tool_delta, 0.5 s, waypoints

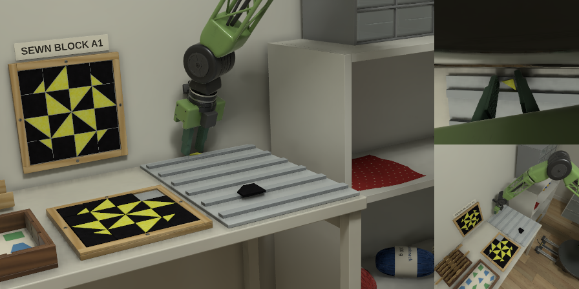R -84 427 1489, -23 94 26, 75 0 66, 31. Base. Camera 442, -1 27 96, 100 5 0

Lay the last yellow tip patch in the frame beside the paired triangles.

R501500504500500499481 B500500500
